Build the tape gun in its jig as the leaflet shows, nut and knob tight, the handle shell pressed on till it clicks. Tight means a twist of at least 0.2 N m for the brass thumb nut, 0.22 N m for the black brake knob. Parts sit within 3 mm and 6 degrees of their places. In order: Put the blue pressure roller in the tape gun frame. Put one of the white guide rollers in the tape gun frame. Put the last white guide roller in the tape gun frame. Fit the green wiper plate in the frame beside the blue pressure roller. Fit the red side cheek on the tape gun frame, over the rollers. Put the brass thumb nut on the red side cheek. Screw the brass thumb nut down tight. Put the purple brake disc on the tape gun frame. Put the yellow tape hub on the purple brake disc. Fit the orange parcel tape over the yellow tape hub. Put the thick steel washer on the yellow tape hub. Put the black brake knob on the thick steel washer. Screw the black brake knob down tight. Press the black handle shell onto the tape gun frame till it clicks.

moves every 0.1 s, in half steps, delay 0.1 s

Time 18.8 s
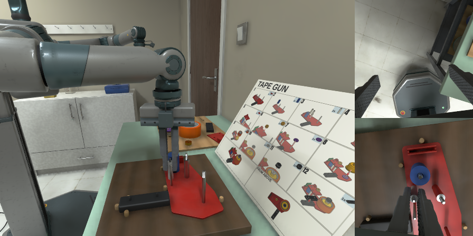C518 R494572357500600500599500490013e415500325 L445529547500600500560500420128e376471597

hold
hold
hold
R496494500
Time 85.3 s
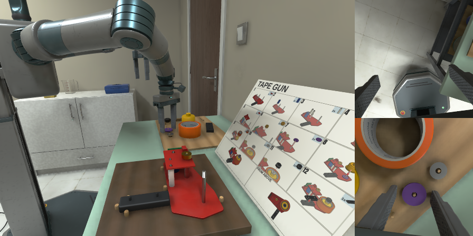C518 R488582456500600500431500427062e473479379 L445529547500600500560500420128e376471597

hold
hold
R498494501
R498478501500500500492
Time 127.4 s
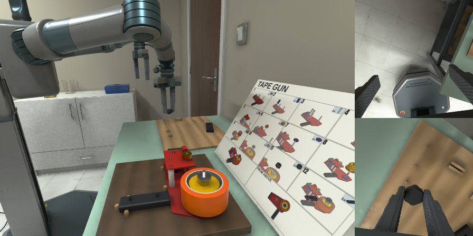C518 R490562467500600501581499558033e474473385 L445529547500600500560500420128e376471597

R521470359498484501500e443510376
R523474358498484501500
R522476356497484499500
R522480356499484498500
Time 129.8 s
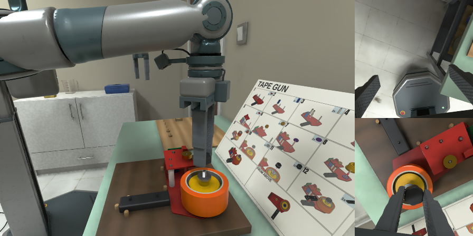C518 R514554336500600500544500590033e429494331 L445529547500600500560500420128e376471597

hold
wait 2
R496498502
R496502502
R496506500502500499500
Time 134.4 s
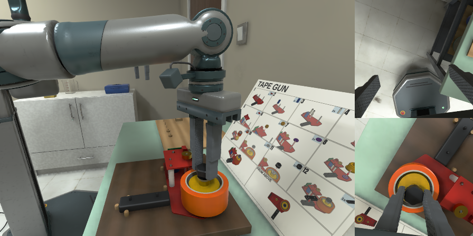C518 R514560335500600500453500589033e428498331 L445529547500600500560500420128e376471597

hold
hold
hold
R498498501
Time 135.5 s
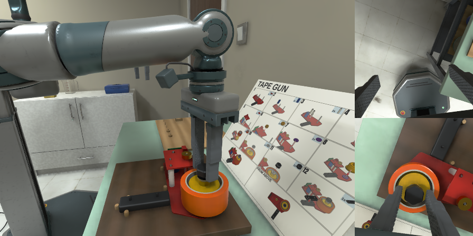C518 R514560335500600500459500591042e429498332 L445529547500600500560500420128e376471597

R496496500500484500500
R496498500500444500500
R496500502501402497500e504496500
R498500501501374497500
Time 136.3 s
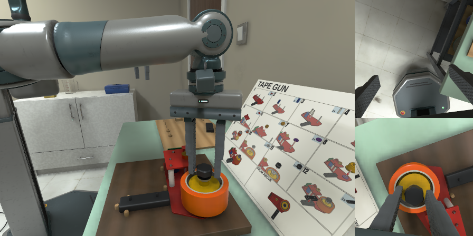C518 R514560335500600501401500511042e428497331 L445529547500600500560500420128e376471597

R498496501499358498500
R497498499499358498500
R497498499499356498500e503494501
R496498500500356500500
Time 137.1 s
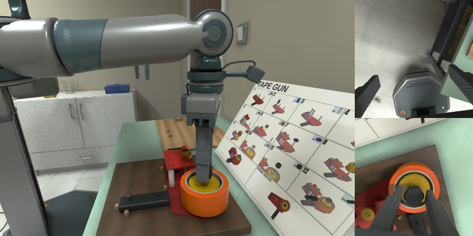C518 R514560335500600500492500400042e428496331 L445529547500600500560500420128e376471597

R498496501500356500500
R496496502500356500500e506498504
R496496500500358500500
R496498502500358500500
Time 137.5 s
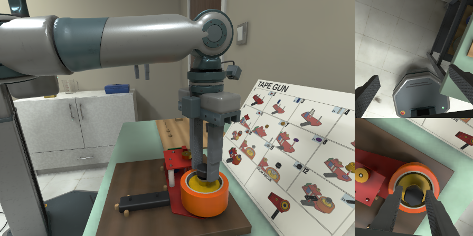C518 R514560335500600500567500425042e428495331 L445529547500600500560500420128e376471597

R497498499500358500500e504496503
R498496501500356500500
R498496501500356500500e502502504
R498496501500356500500
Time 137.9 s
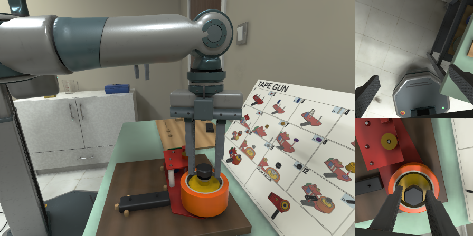C518 R514560335500600500600500496042e428495331 L445529547500600500560500420128e376471597

R496498500500358500500
R496498500500358500500e501498502
R496496502502374499500
R498496501500414500500
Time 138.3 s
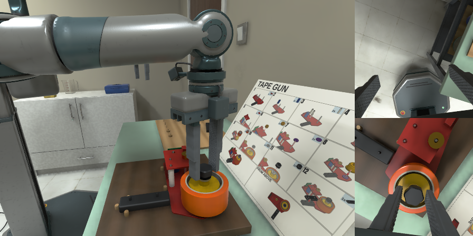C518 R514560335500600500573500568042e428495331 L445529547500600500560500420128e376471597

hold
hold
hold
R496498500
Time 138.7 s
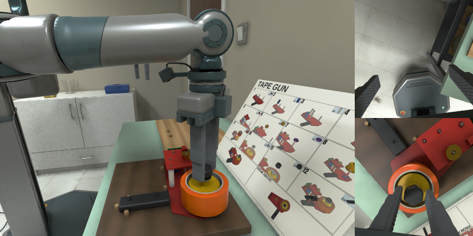C518 R514560335500600500559500581042e428495331 L445529547500600500560500420128e376471597

R496498500500500500486
hold
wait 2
R498498501502504499494
R498498501502536499500
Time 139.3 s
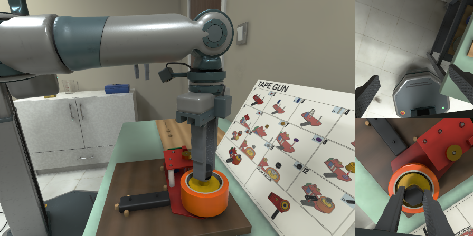C518 R514560335500600500559500581033e428495331 L445529547500600500560500420128e376471597

R498498501500580500500
R498498501500616500500e504502503
R498498501500634500500
R498498501500640500500
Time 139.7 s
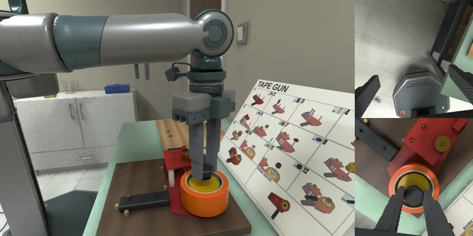C518 R514560335500600500588500548033e429495331 L445529547500600500560500420128e376471597

R498498501500642500500e499504503
R498498501500642500500
R498498501500642500500
R498498501500642500500e504502503
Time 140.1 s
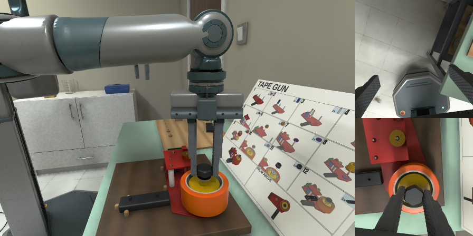C518 R514560335500600500596500471033e428495331 L445528547500600500560500420128e376471597

R498498501500644500500
R498498501500644500500
R498498501500644500500e504500503
R498498501500644500500
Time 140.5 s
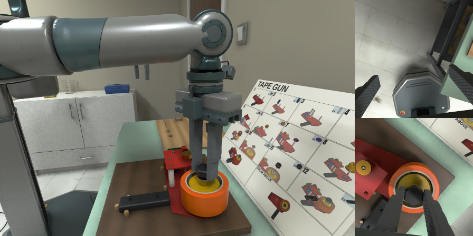C518 R514560335500600500545500411033e428495331 L445529547500600500560500420128e376471597

R498498501500642500500e509506505
R498498501500642500500
R498498501500642500500
R498498501500644500500e506500504
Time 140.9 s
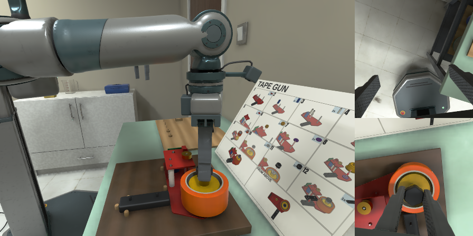C518 R514560335500600500468500405033e428496331 L445529547500600500560500420128e376471597

R498498501500644500500
R498498501500644500500e509504505
R498498501502644499500
R498498501502644499500
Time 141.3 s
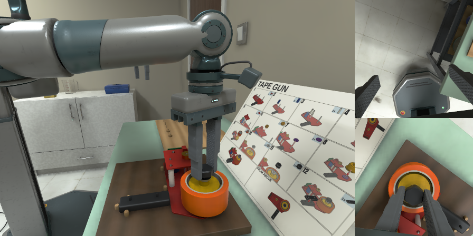C518 R514560335500600500409500458033e428497331 L445529547500600500560500420128e376471597

R498498501502642499500e504504503
R498498501502642499500
R498498501502642499500
R498498501500644500500e506500504
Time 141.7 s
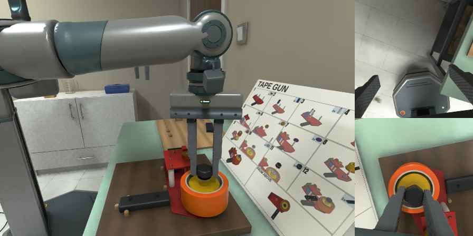C518 R514560335500600500407500536033e428497331 L445528547500600500560500420128e376471597

R498498501500640500500
R498498501500608500500
R498498501500564500500
hold
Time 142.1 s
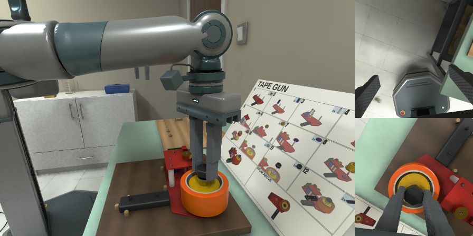C518 R514560335500600500453500588033e428497331 L445529547500600500560500420128e376471597

hold
hold
hold
R498498501502500499510
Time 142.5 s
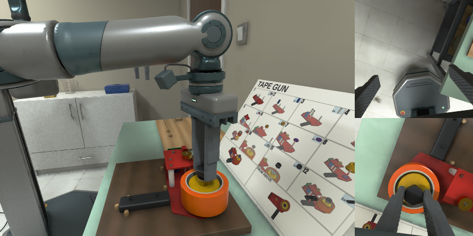C518 R514560335500600500460500592033e428497331 L445529547500600500560500420128e376471597

R498498501502500499509
hold
R496496500
R494496501500482500500
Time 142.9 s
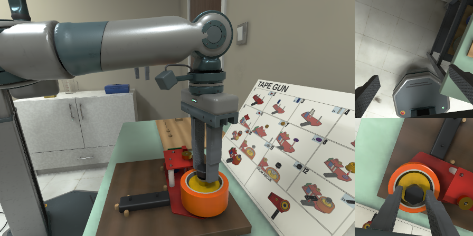C518 R514561335501600501460500592042e428497331 L445529547500600500560500420128e376471597

R496496500500440500500e506500504
R496498500500400500500
R497498499500374500500e506498504
R498498501499362498500
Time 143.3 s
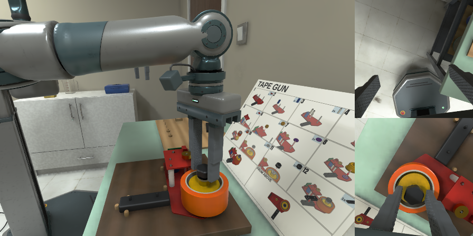C518 R514560335500600501431500572042e428497331 L445529547500600500560500420128e376471597

R498496501499358498500
R496496502499358498500e505496502
R496496502499358498500
R496496500499358498500
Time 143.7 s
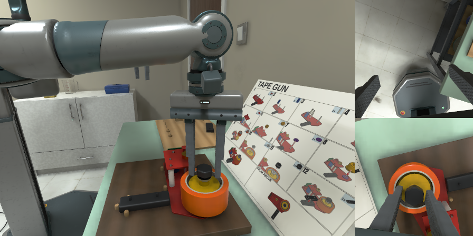C518 R514560335500600501400500502042e428497331 L445529547500600500560500420128e376471597

R497496499499356498500e505496502
R497496499500356500500
R498496501500356500500e504500505
R496498502499358498500
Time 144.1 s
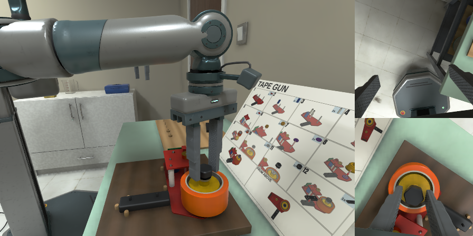C518 R514560335500600501430501429042e428496331 L445529547500600500560500420128e376471597

R496498502499358498500
R496498500499358498500e505498502
R497496499500358500500
R498496501500356500500
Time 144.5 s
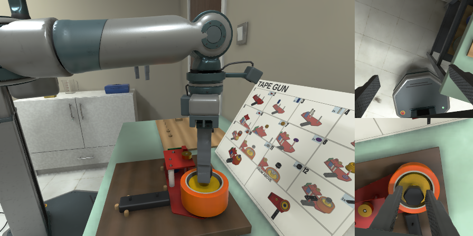C518 R514560335500600500502500400042e428496331 L445529547500600500560500420128e376471597

R498496501500356500500e506494504
R496496502499356498500
R496496502499358498500
R496498500499358498500e503498501
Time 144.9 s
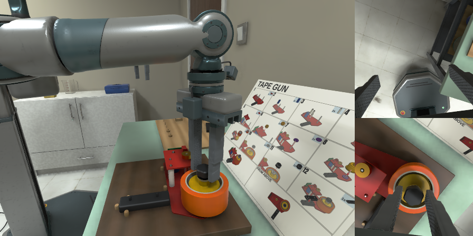C518 R514560335500600500574500433042e428495331 L445529547500600500560500420128e376471597

R498498501500358500500
R498498501500356500500
R498496501500356500500e506496504
R496496500500356500500
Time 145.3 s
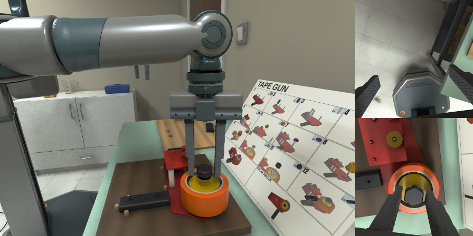C518 R514560335500600500600500506042e428495331 L445529547500600500560500420128e376471597

R496496500500358500500
R497498499500374500500e506496504
R498498501499416498500
R498496501499456498500
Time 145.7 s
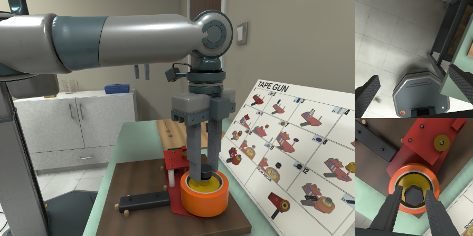C518 R514560335500600501568499573042e428495331 L445529547500600500560500420128e376471597

hold
hold
hold
R496498502500500500486
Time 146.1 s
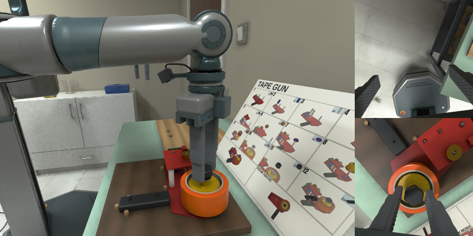C518 R514560335501600500559499581042e428495331 L445529547500600500560500420128e376471597

hold
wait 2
R496498502500504500494
R496498502500536500500
R496498502501580502500e504502505
